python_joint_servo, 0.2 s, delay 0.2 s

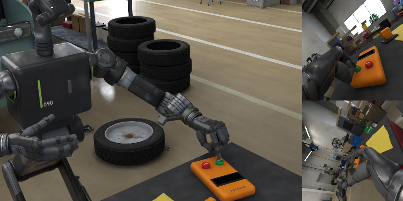R joints 33 36 1 113 -85 56 -106, 492 -166 227, -3 99 17, 98 6 -20, 96, tips 15 -12 123, 21 106 124, 4 106 125, -13 107 122, -28 104 102. L joints 46 39 -31 102 11 -54 41, 658 260 60, 61 0 -80, -80 -1 -61, 0, tips 21 -44 80, 17 -47 124, 6 -44 74, -10 -40 66, -22 -38 59. Torso joints 242. Camera 1447 -555 719, -75 54 -39, 60 80 -4
right.servo_j([0.573, 0.633, 0.018, 1.973, -1.489, 0.970, -1.845])
right.gripper.move(0.096)
right.move_thumb(0.015, -0.012, 0.123)
right.move_index(0.021, 0.106, 0.124)
right.move_middle(0.004, 0.106, 0.125)
right.move_ring(-0.013, 0.107, 0.122)
right.move_little(-0.028, 0.104, 0.102)
left.servo_j([0.802, 0.678, -0.541, 1.779, 0.200, -0.943, 0.711])
left.gripper.move(0.000)
left.move_thumb(0.021, -0.044, 0.080)
left.move_index(0.017, -0.047, 0.124)
left.move_middle(0.006, -0.044, 0.074)
left.move_ring(-0.010, -0.040, 0.066)
left.move_little(-0.022, -0.038, 0.059)
torso.move(0.242)

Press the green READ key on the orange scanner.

right.servo_j([0.576, 0.632, 0.015, 1.970, -1.491, 0.970, -1.846])
left.servo_j([0.757, 0.666, -0.540, 1.751, 0.155, -0.888, 0.726])
left.move_thumb(0.021, -0.045, 0.081)
left.move_index(0.017, -0.047, 0.125)
